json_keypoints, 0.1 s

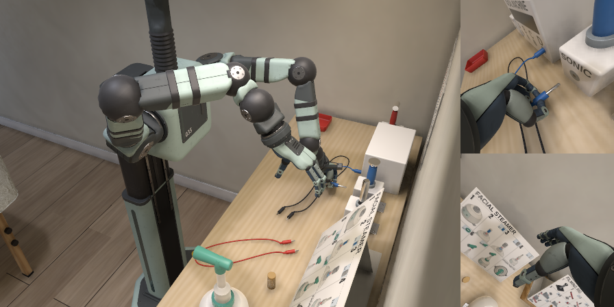R 529 -189 452, 0 0 -100, 100 0 0, 81, tips 13 -10 103, 18 89 104, 3 90 105, -11 90 102. L 505 293 33, 33 -16 -93, 0 -99 17, 2, tips 15 -28 90, 16 -48 92, 6 -38 53, -8 -36 47. Base. Camera 745 -863 1073, -39 69 -61, 88 47 -4
{"right": {"points": [529.5, -188.7, 571.5, 479.0, -188.6, 451.6, 579.6, -188.6, 451.4], "thumb": [12.5, -10.3, 103.3], "index": [17.8, 89.0, 104.3], "middle": [3.3, 89.6, 105.3], "ring": [-10.5, 89.9, 102.2]}, "left": {"points": [465.9, 311.7, 144.3, 505.4, 282.0, 34.4, 505.4, 303.6, 30.8], "thumb": [15.1, -28.1, 90.2], "index": [15.6, -47.7, 91.8], "middle": [5.6, -37.5, 52.9], "ring": [-8.2, -35.7, 47.2]}, "base": [0.0, 0.0, 0.000]}

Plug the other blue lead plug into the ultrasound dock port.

{"right": {"points": [529.8, -188.5, 571.2, 479.3, -188.7, 451.3, 579.9, -188.7, 451.2]}, "left": {"points": [468.4, 311.4, 143.8, 507.8, 282.4, 33.8, 507.8, 302.4, 30.4], "thumb": [18.2, -50.4, 75.6], "index": [20.5, -25.7, 72.8], "middle": [5.6, -37.5, 52.8], "ring": [-8.1, -35.0, 47.9]}, "base": [0.0, -0.1, 0.000]}
